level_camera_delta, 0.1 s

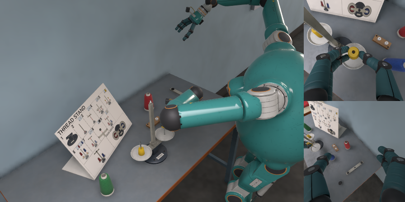R 136 654 1470, -70 70 -14, -19 0 98, 114, tips 0 -66 146, 12 65 147, -12 65 146. L 21 927 1025, -58 80 12, 22 2 98, 20, tips 0 18 145, 12 -20 147, -12 -19 146. Base. Camera 1088, -3 61 79, 100 5 0

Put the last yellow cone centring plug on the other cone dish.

R500500500500500500501t500499500i500500500m500500500 L500520500500500500485t500493497i500507498m500503499
